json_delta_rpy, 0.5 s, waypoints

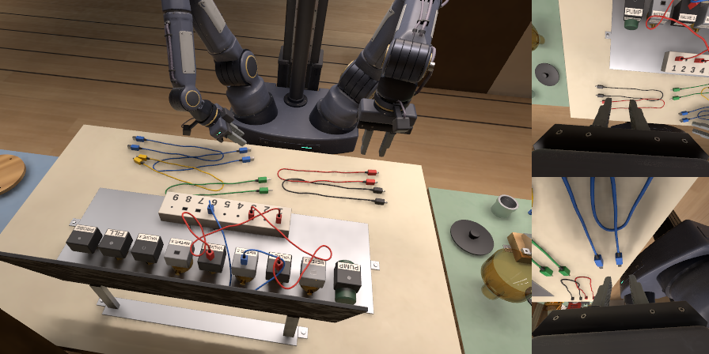R 259 -153 65, -24 61 -75, -93 -36 0, 31. L 443 199 250, 1 0 -100, 0 -100 0, 31. Base. Camera 1043 18 797, -65 -7 -75, -14 99 3

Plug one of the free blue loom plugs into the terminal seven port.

{"right": {"position": {"x": -0.6, "y": -0.5, "z": -44.5}, "rotation": {"roll": 0.3, "pitch": 0.4, "yaw": -0.5}}, "left": {"position": {"x": 0.4, "y": -0.9, "z": -0.6}, "grip": 0.29}}
